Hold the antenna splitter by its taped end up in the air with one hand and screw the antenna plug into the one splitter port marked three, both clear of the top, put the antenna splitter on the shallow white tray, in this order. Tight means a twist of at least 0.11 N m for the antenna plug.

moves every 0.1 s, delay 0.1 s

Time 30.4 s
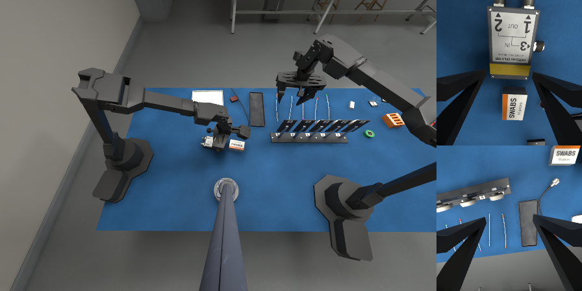C564 R569610349501600498402502519066 L503653326499600499517501598066

L504510502
L504511502
L503512502
L501512502
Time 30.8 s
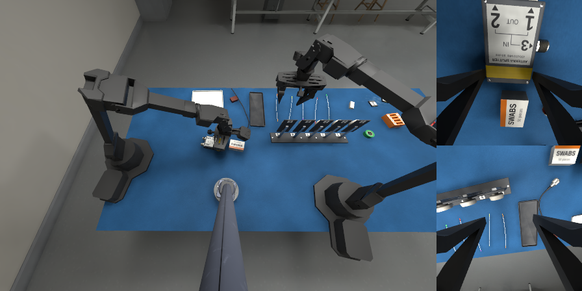C564 R569610349501600498402502519066 L504657327499600498517502599066

L501508502
hold
hold
hold
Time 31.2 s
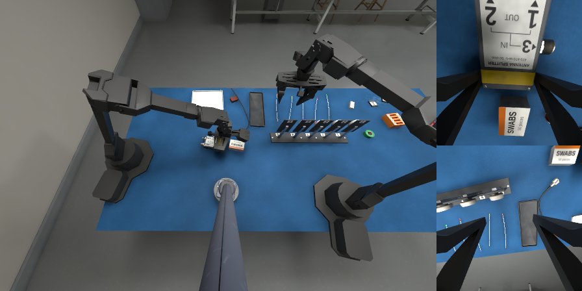C564 R569610349501600498402502519066 L504660327499600498517502599066

L501498501501500499460
L501498501501500499460
L501498500501500499460
L501498501500500499490
R499490500502498503476 L502496501500500499490
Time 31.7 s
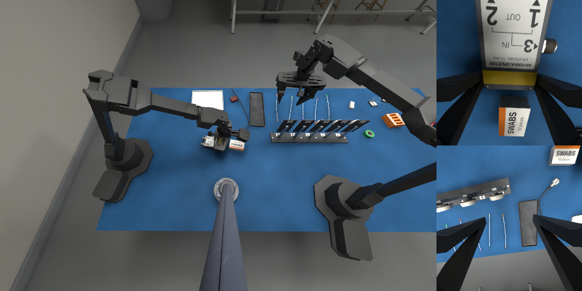C564 R569610349501600498402502519066 L504660327499600499517501599060

R495493502501491504500 L504489501501500498490
R490497504499483506500 L506479502501501497500
R486500505498476508500 L508465504503503496500
R484503505497472510500 L510449506505507494500
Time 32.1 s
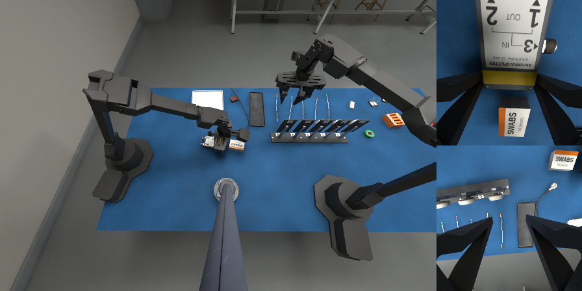C564 R567611349498600496400498502042 L503659327497600499518501598060

R483503505497469512500 L509440513509514492500
R482504505498467513500 L505439519513520491500
R481504504498465514500 L502444525517524490500
R481505504499464515500 L501449528520527491500
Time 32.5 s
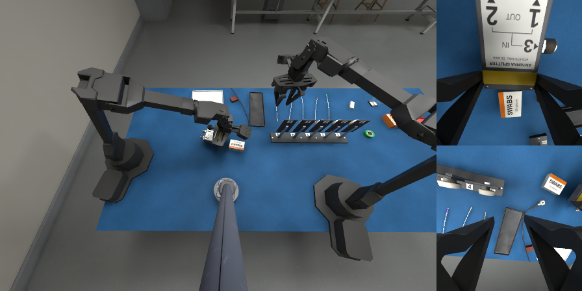C564 R562614349490599489406487469042 L504647331502600508533492594060

R480504504500464516500 L499456529522529492500
R480505505501465517500 L499460528523531493500
R479505505502466518500 L500462526523532494500
R479506505503466519500 L500463525523532495500
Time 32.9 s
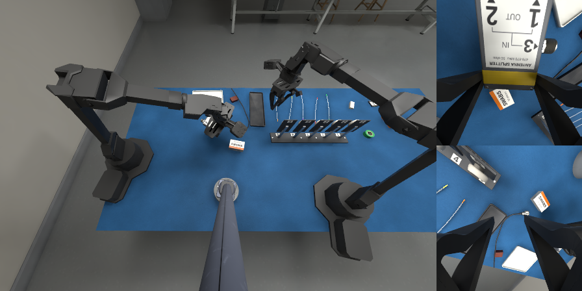C564 R556617349480596480431472433042 L503638341512595528561471574060

R479506505504466520500 L501466522524532497500
R479506504505466521500 L501467519524532498500
R479506504506467522500 L502469515524532499500
R478506505507468523500 L503470512523532499500
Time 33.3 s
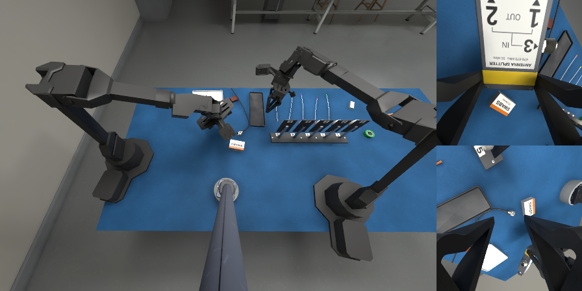C564 R549622350469591471477463410042 L502631348526585545584457533060

R478508505508469524500 L503472509522531500500
R477510504509470525500 L503473507521529500500
R477514503509471525500 L503475504519526500500
R477518500509472524500 L503477501517523500500
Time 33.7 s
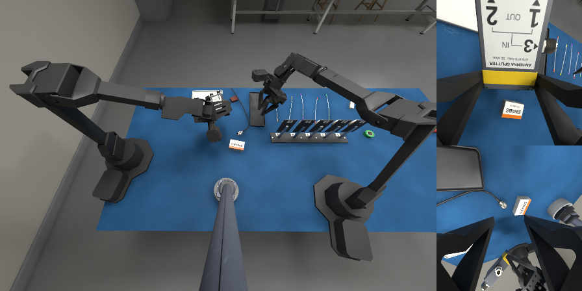C564 R543626350459584465517470406042 L502628351537577552591458499060

R477523499509474523500 L503480499512516499500
R476526499510477522500
R476530498510481520500
R477534495509485517500
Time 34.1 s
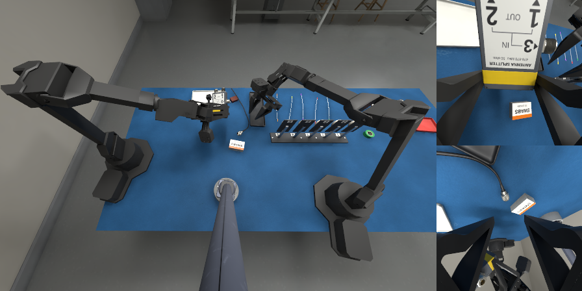C564 R536635350450577460551488415042 L503626351543573553590461480060

R481533492506490512500
R485529492504494507500
R490518494502498504500
hold
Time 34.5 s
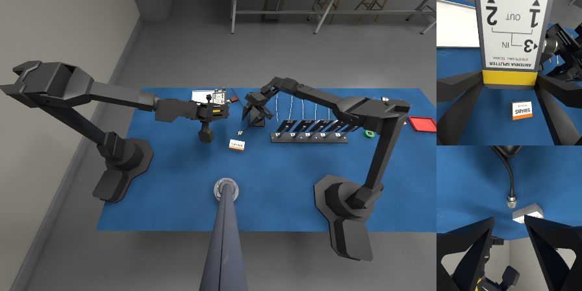C564 R531647348446573458562501422042 L503626351543572554590462479060

hold
hold
hold
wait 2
R493501496498501502496
